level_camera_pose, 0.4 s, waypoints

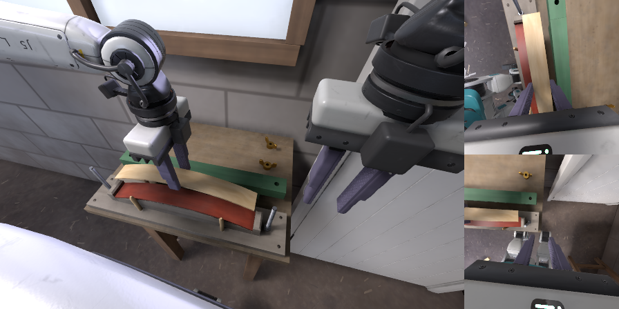R 141 249 137, 0 100 0, 95 0 -32, 37. L -120 345 248, -1 100 1, 25 -1 97, 44. Base. Head 18 48. Camera 472, 0 74 67, 100 0 0
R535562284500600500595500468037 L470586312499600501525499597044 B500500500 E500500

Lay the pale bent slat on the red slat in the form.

L469588304500600500525500597036
